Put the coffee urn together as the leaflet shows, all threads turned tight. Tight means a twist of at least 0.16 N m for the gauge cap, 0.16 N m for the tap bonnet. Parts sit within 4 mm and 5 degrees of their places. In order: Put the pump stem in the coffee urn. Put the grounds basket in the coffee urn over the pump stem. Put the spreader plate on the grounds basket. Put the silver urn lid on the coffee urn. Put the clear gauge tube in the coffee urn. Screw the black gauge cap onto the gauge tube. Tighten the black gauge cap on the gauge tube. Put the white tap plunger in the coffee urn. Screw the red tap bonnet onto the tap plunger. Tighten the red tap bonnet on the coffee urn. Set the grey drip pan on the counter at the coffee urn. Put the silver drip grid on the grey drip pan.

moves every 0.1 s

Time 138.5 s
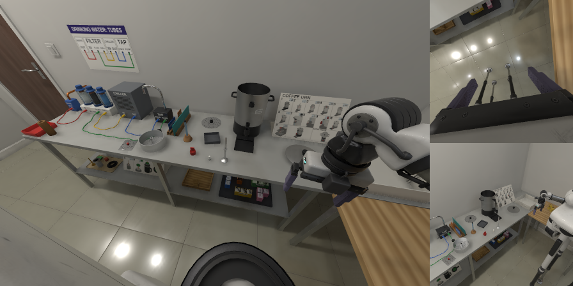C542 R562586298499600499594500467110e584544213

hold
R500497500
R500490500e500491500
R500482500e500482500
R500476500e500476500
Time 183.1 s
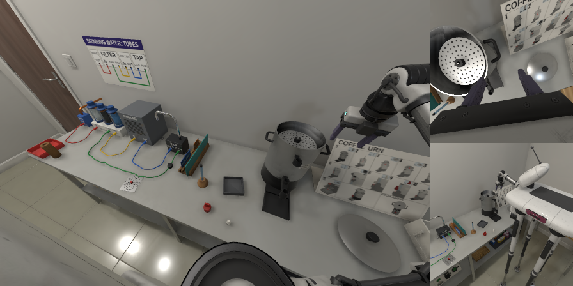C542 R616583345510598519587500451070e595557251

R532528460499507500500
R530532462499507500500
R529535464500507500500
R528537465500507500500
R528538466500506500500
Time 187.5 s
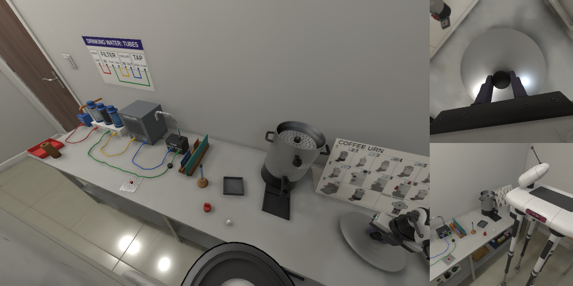C542 R657658296516598513564500423035e589597220

R496441502
R492440503500497500500e504473496
R489440505500496500500e503475497
R486441506500495500500
R484442508500494500500
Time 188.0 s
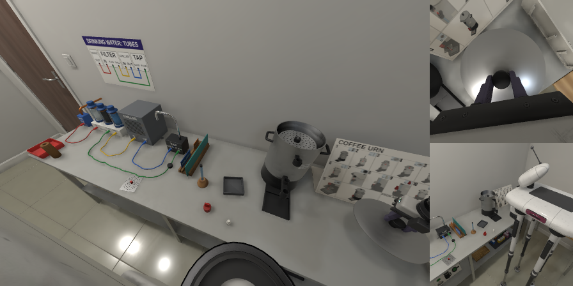C542 R653628298516598514568500427035e591583218

R483443509500494501500
R482443511500494501500
R482444516500493500500
R481446521500493500500
R481449527500494500500
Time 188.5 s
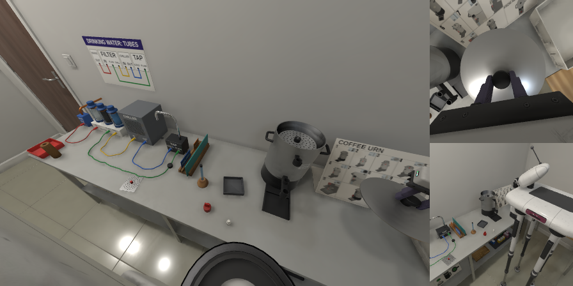C542 R644600304513598515576500435035e593568221

R481453531500494500500
R480456536500494500500
R478459539501494500500
R475464542501493500500
R472471545500493500500
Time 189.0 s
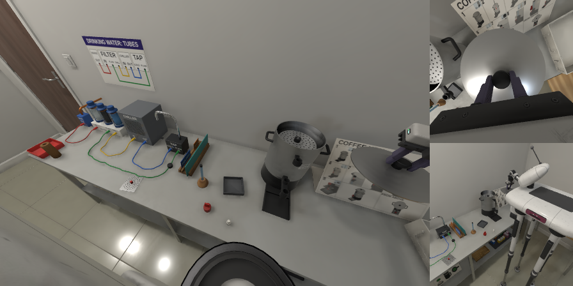C542 R634580320512598517582500442035e594555236

R469479547500493500500
R466488548500494500500e500494537
R464496547501494500500
R463501547500494500500
R462504547500493500500
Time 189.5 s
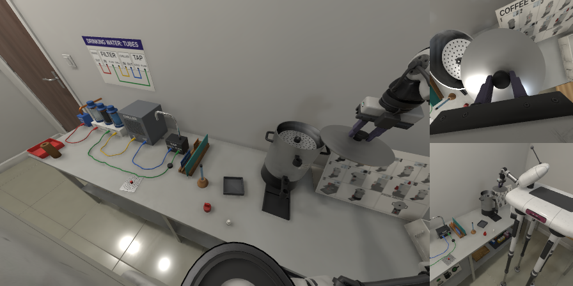C542 R618573343510598518588500452035e593551254

R462505547500494500500
R462506547501494500500
R463505546501494500500
R464506544500494500500
R470510536500495500500
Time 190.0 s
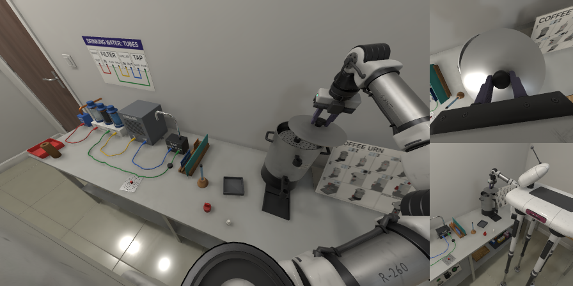C542 R598576366508598519592500462035e589551274

R481517523
R492518510501499500500
hold
hold
R500499499
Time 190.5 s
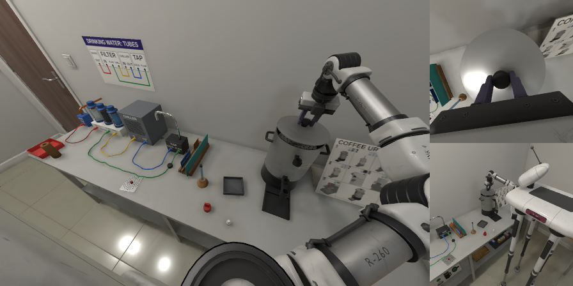C542 R591582375507598520594500465035e588553278

hold
hold
R501502500
R501504500
R500505499
R500505499
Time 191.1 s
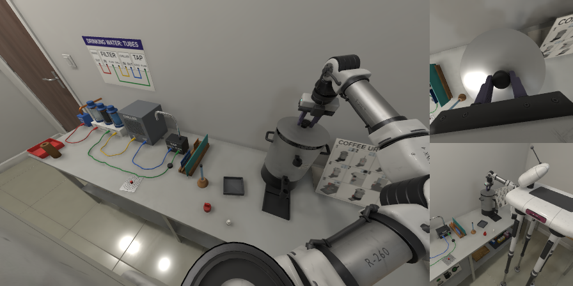C542 R592584375507598519594500465035e589554278

R501505499
R501506500
R500506500
R500506500
R500505500
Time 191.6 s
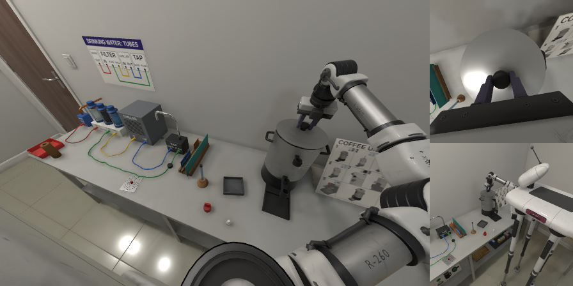C542 R592587374507598519594500465035e589556277

R500505500
R499504500
R499503500
hold
R500499500500500500500
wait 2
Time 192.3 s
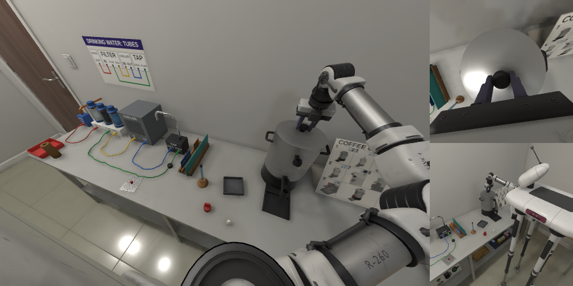C542 R592589375507598520594500465035e589556277

hold
hold
hold
R500500500500500500525
hold
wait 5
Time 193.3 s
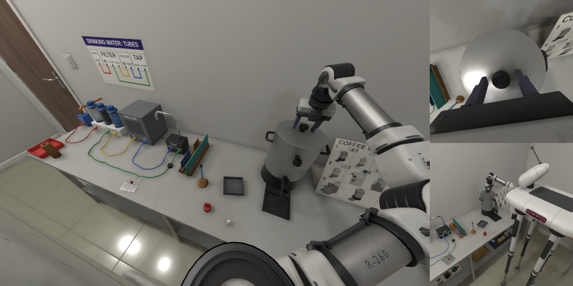C542 R592589375507598519594500465060e589556277

R500493500
R500484500
R499474500
R499470500
R500471500
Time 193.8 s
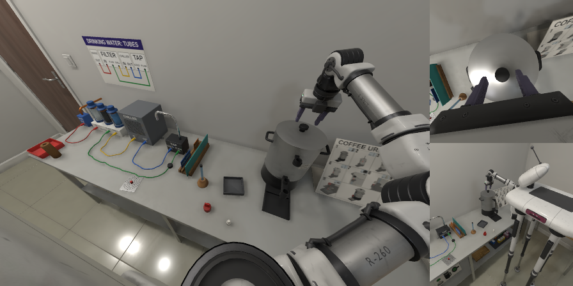C542 R592578375507598519594500465060e588552278

R500476500
R500485500
R500494500
R500499500
hold
hold
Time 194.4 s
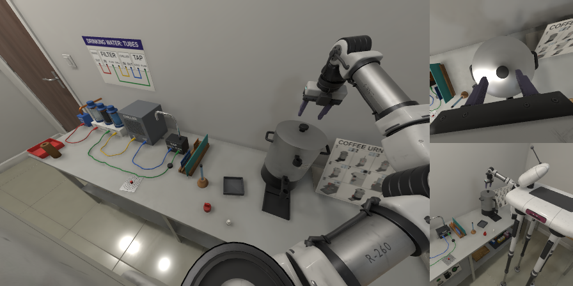C542 R592573375507598519594500465060e586548280

R485501498499500501485
R470504497
R454508495498499501500
R447512494497500501500
R443515494497500501500
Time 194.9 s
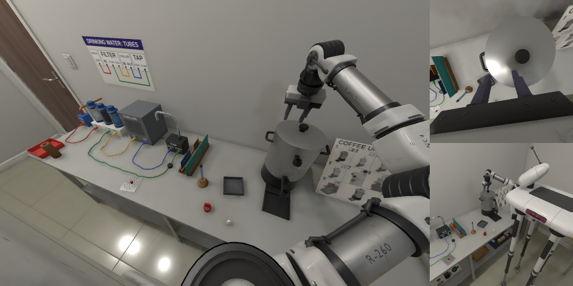C542 R573577372506598516594500465045e586548279

R442516494497500502500
R443516494497500502500
R443516494497500502500
R442516494497500502500
R442516493497500502500
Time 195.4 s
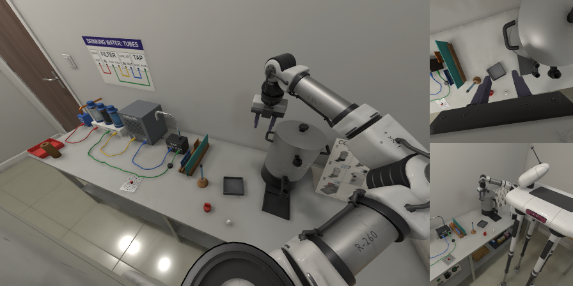C542 R544585369504599512594500465045e584549285

R442516493497499502500
R443518494497499501500
R445521494497500501500
R446524494497500502500
R447526494497500502500
